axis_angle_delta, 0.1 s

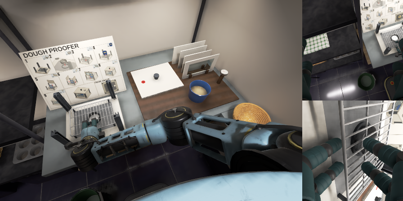R 471 127 58, 79 -1 -62, 62 -1 78, 24, tips 18 -20 131, 19 21 131, -19 20 131, -19 -21 131. L 330 465 658, 72 -12 -68, -28 -95 -14, 112, tips 19 66 131, 19 -66 131, -19 -66 131, -19 66 131. Base. Head -20 54. Camera 121 -22 656, 55 -20 -81, -34 -94 0

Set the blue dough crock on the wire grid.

right position: -0.7 0.0 0.3; thumb: 0.0 -0.1 0.0; index: 0.0 0.0 0.0; middle: 0.0 0.0 0.0; ring: 0.0 0.0 0.0
left position: 0.0 0.0 0.0; rotation: 0.74 -0.67 0.00 0.1
